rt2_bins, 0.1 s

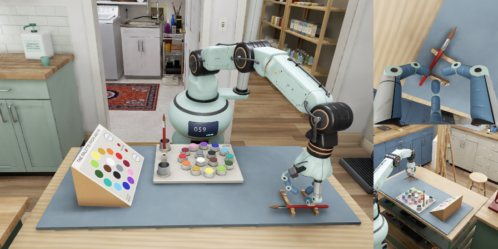R 638 215 64, -1 -5 -100, -100 2 1, 26, tips 0 -21 132, 18 11 132, -18 10 132. Base. Camera 1213 -171 591, -89 7 -45, 6 100 3

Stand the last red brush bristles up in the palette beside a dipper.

0 128 128 127 130 128 128 208 128 128 128 128 128 128 128 128 128 128 128 128
